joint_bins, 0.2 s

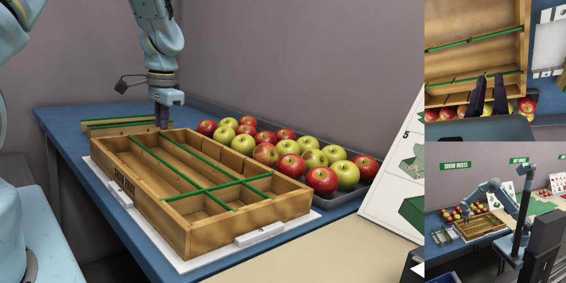R joints -42 38 -6 101 -7 47 22, 467 323 97, 0 0 -100, 1 100 0, 16. Torso joints 484. Base. Camera 106 -357 299, 58 75 -30, 80 -59 8

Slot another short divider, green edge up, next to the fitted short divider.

116 141 127 100 123 145 136 57 128 128 128 128
